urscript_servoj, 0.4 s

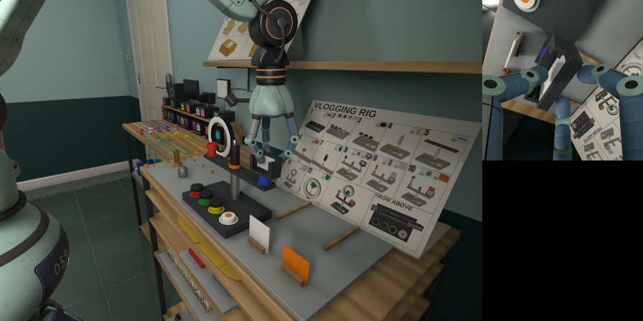R joints 3 23 95 2 52 -23, 511 -26 1008, 4 1 -100, 95 32 5, 36, tips 0 -26 147, 22 13 147, -22 13 147. Torso joints 279. Base. Camera 281 -512 1195, 30 89 -35, 95 -32 1
servoj([0.0593, 0.3946, 1.6602, 0.0318, 0.9097, -0.4028])
rq_move(191)
set_thumb([0.000, -0.026, 0.147])
set_index([0.022, 0.013, 0.147])
set_middle([-0.022, 0.013, 0.147])
set_torso([0.279])
set_base([0.000, 0.000, 0.0000])

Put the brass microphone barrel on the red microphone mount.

servoj([-0.0259, 0.2910, 1.6534, 0.0085, 1.0219, -0.3041])
rq_move(188)
set_index([0.022, 0.013, 0.146])
set_middle([-0.023, 0.014, 0.146])
